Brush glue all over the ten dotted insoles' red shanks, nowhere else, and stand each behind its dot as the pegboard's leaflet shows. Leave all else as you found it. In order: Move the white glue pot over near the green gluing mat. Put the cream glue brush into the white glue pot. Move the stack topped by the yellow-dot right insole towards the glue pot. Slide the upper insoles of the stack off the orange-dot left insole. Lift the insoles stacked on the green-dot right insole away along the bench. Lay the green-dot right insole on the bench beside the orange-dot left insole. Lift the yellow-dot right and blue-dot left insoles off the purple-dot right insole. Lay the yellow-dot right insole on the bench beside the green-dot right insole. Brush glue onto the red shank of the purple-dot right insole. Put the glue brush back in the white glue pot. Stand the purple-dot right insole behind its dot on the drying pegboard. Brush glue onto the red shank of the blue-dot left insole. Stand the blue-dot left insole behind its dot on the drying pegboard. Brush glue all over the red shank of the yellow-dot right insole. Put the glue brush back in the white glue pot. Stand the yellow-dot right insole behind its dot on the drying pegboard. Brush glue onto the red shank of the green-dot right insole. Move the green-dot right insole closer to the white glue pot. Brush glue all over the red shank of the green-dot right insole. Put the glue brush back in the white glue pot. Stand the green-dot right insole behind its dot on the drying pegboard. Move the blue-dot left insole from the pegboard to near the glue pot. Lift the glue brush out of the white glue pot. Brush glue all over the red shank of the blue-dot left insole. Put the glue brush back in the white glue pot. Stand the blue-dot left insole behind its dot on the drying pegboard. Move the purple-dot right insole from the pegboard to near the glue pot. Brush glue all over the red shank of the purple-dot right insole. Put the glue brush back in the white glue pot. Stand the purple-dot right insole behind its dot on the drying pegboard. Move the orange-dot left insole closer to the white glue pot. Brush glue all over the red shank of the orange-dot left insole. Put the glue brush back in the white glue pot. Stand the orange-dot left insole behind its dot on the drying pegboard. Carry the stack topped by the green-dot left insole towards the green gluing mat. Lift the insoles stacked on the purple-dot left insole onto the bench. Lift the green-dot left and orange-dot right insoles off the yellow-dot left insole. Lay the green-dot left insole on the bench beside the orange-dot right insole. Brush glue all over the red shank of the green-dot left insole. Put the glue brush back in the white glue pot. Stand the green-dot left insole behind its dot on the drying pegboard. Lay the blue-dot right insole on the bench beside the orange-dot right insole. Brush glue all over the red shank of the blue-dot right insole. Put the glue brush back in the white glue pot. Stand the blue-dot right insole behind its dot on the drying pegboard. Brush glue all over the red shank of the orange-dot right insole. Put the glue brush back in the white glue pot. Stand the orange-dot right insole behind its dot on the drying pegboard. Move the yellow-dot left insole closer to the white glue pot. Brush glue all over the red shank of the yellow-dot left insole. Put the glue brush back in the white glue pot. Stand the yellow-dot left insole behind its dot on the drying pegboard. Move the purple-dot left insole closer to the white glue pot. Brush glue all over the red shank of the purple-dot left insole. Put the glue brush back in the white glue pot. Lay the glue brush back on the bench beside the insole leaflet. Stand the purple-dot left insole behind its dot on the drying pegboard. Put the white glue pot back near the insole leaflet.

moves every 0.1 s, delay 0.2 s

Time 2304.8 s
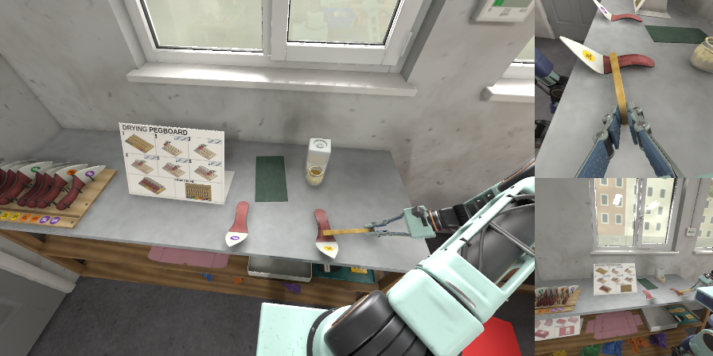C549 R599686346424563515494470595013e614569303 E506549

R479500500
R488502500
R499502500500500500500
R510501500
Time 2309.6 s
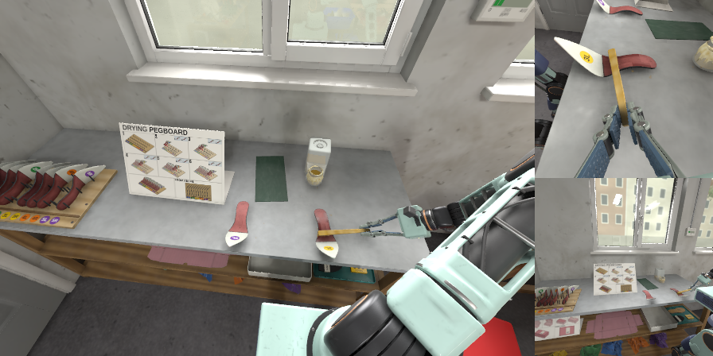C549 R596686345429569517494470595013e612562303 E506549

R493485532484500499500
R490488527488499498500
R496496509496500499500
hold
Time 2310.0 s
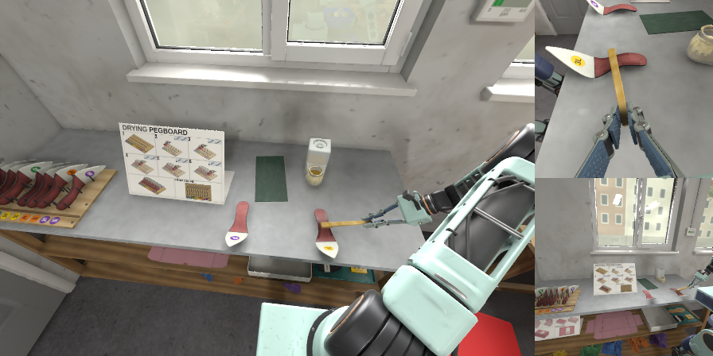C549 R597682354431572506493484598013e607563309 E506549

hold
R497502515487500501500
R496504528474500500500
R494506531472499499500
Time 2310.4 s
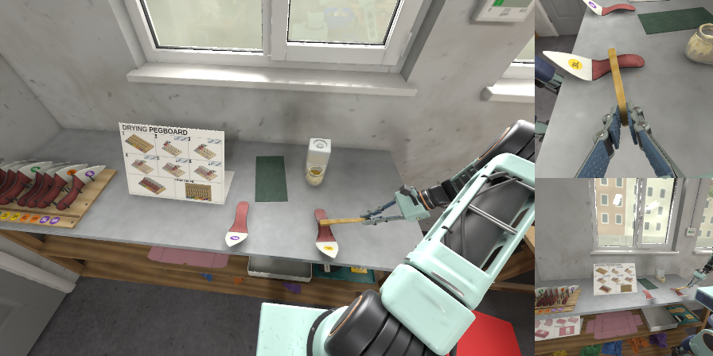C549 R597682355431572505494488599013e605563312 E506549

R496505519484500499500
R498505509495501499500
R500504511498501499500
R500504518498500499500
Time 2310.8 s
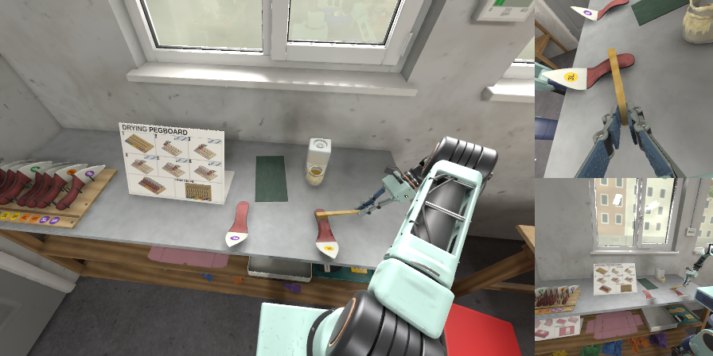C549 R595684365432571481493519598013e597580325 E506549

R500505520497500499500
R500505520
R501505520
R501503515502500500500
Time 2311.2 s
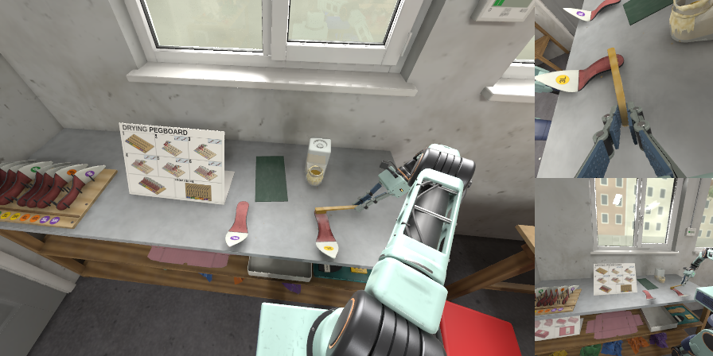C549 R595686373433571479493523597013e595590328 E506549

R500496498503500500500
R499490481503500500500
R500489467503500500500
R500494464
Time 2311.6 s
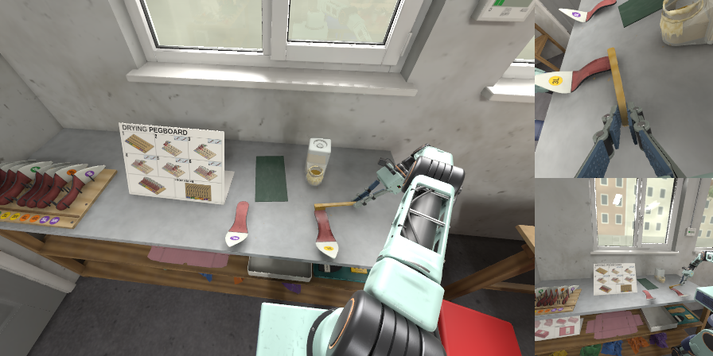C549 R595685375433571481493520598013e595596328 E506549

R500499481
R500503501498499499500
R500506514497499499500
R500505518497500499500
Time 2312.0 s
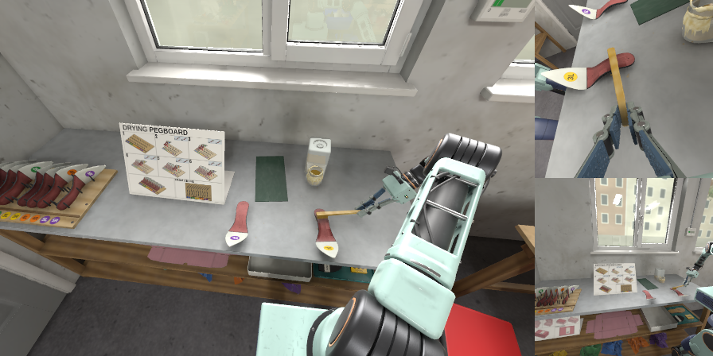C549 R595683365433572482494518598013e597578325 E506549

R500504520498500499500
R500504520499500499500
R500505519
R500503515502501500500
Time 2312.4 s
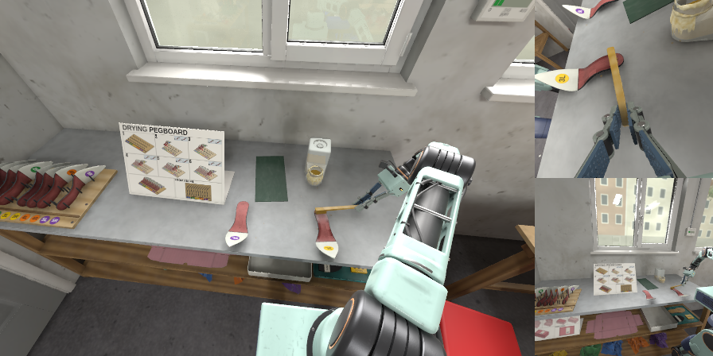C549 R595685373434572478493523597013e595588328 E506549

R500496499503501500500
R500490481503500500500
R500490467
R500494464501500500500
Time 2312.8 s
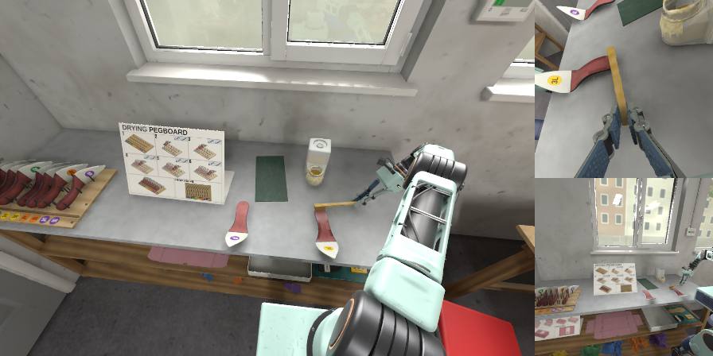C549 R594686376434573480494521598013e594593328 E506549

R500499481500500500500
R500503501498499499500
R500506514
R500505519498499499500
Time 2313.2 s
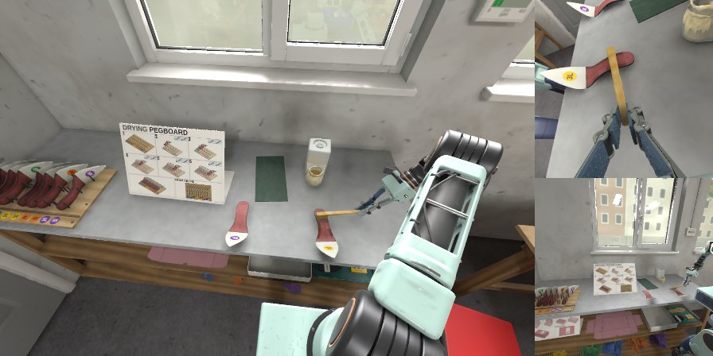C549 R595683365434573482494519598013e596576325 E506549

R500504520498500499500
R500504520498501499500
R500505520500501500500
R500503515502500500500
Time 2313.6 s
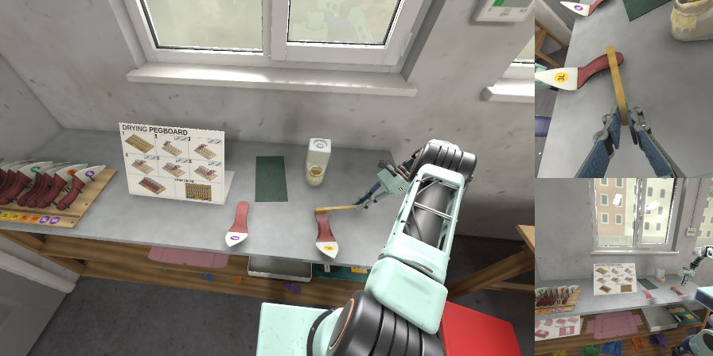C549 R595685372436574479493522597013e594586328 E506549

R500496498503500500500
R500490481503500500500
R500490467
R500494465501500500500
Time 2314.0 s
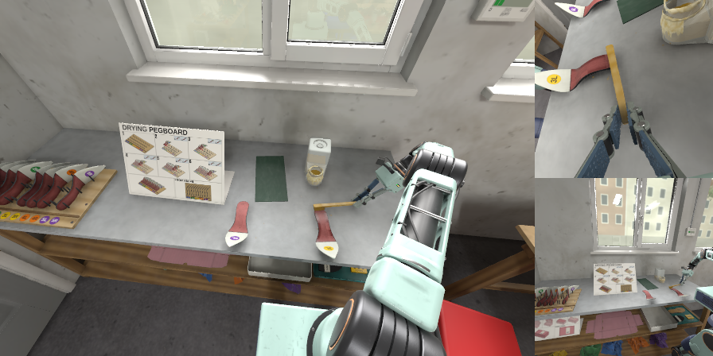C549 R594685375436574480493520598013e594591329 E506549

R500499481500500500500
R500503501498499499500
R500505514497499499500
R500505519498500499500
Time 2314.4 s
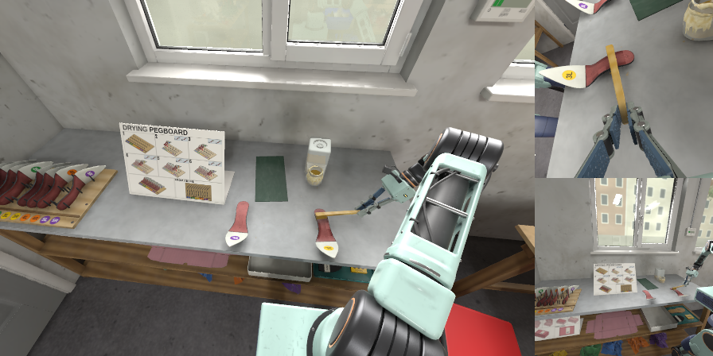C549 R595683365436575482494519598013e595575326 E506549

R500504520498500499500
R500504520
R500505520
R501503515502501500500
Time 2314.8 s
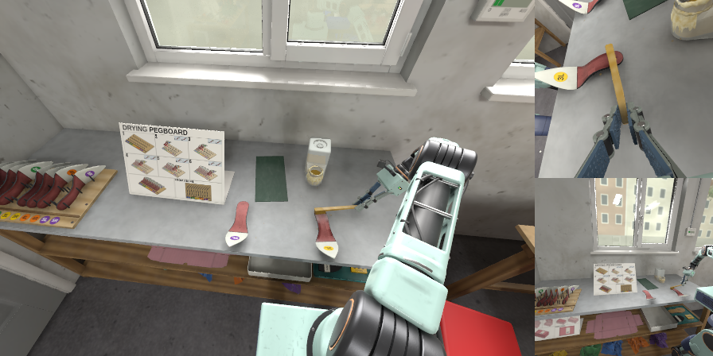C549 R595685373438575478493523597013e593585329 E506549

R500495495503500500500
R500489478503500500500
R500490482
R500496494
